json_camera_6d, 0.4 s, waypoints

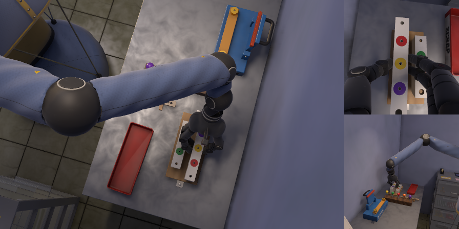R 83 107 1379, -18 59 79, -96 -29 0, 27, tips 0 -29 176, 15 21 178, -15 21 177. Base. Camera 2225, -1 -18 -98
{"arm": {"position": [0.083, 0.107, 1.379], "rotation": [-0.234, 0.755, -0.613, -0.956, -0.294, 0.003], "gripper": 0.027, "thumb": [0.000, -0.029, 0.176], "index": [0.015, 0.021, 0.178], "middle": [-0.015, 0.021, 0.177]}, "base": [0.000, 0.000, 0.000]}

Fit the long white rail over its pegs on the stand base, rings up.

{"arm": {"position": [0.083, 0.107, 1.377], "rotation": [-0.233, 0.754, -0.614, -0.956, -0.293, 0.003], "gripper": 0.033, "thumb": [0.000, -0.032, 0.176], "index": [0.015, 0.024, 0.178], "middle": [-0.015, 0.024, 0.177]}, "base": [0.000, 0.000, 0.001]}
